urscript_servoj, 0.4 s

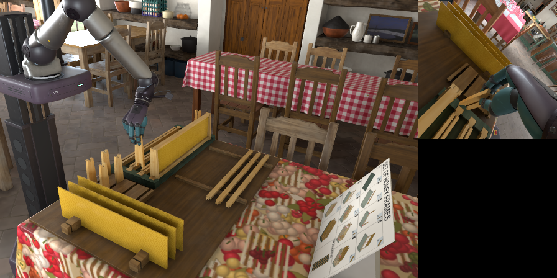R joints 8 58 37 103 100 -74 -26, 499 37 953, 0 -6 -100, 21 -98 5, 5, tips 15 35 124, 23 55 126, 6 54 126, -10 42 56, -22 42 51. Torso joints 824. Base. Camera 1234 -802 1526, -41 79 -45, 88 48 5
servoj([0.1355, 1.0107, 0.6544, 1.7934, 1.7504, -1.2897, -0.4571])
rq_move(243)
set_thumb([0.015, 0.035, 0.124])
set_index([0.023, 0.055, 0.126])
set_middle([0.006, 0.054, 0.126])
set_ring([-0.010, 0.042, 0.056])
set_little([-0.022, 0.042, 0.051])
set_torso([0.824])
set_base([0.000, 0.000, 0.0000])

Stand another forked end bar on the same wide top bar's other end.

servoj([0.0827, 1.1050, 0.6373, 1.6981, 1.8240, -1.3381, -0.3542])
rq_move(255)
set_thumb([0.017, 0.053, 0.118])
set_index([0.022, 0.047, 0.122])
set_middle([0.005, 0.045, 0.122])
set_ring([-0.011, 0.042, 0.056])
set_little([-0.021, 0.041, 0.051])
